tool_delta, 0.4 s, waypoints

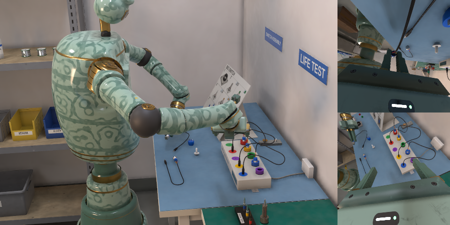R 196 646 1471, 16 64 75, 98 -1 -19, 100. L -33 820 1886, -31 68 -67, 91 1 -41, 15. Base. Camera 898, -2 35 93, 100 4 0

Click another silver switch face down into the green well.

R500500500 L365537427496528495485 B500500500
